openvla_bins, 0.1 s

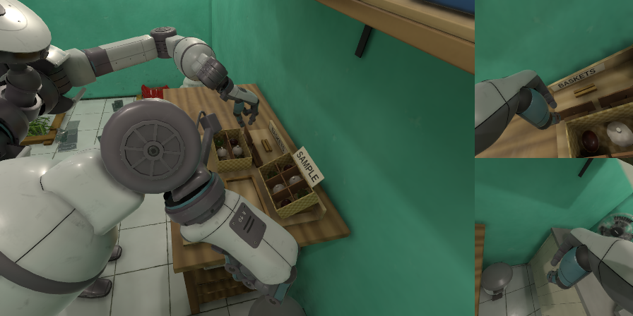R 21 175 368, -6 74 67, 89 35 -31, 4, tips 21 40 153, 24 76 154, 9 54 93. L 36 -146 1016, 3 72 70, -91 31 -28, 3, tips 21 -41 153, 24 -75 155, 8 -54 93. Base. Camera 649, 6 -74 -67

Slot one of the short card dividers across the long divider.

128 128 128 128 128 128 9 128 128 128 128 128 128 128 128 128 127 131 131 128 128 128 6 128 128 128 128 128 128 128 128 128 128 128 128
